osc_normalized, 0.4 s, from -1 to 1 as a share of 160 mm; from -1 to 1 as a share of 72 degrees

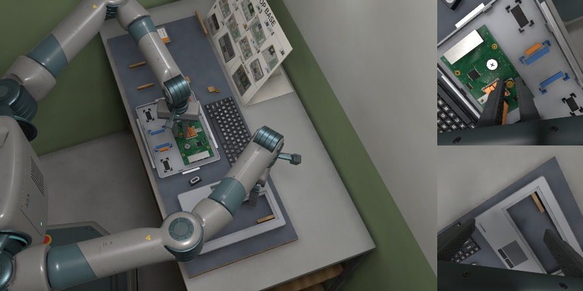R 746 51 970, 0 0 -100, -45 -89 0, 128. L 521 300 887, 0 1 -100, -98 21 0, 21. Base. Camera 525 -632 2510, 6 47 -88, 99 -11 1

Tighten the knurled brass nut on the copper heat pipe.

[0.000, 0.000, 0.000, 0.000, 0.000, 0.000, -1.00, -0.004, -0.003, -0.002, 0.000, 0.000, 0.006, 1.00, 0.000, 0.000, 0.000]
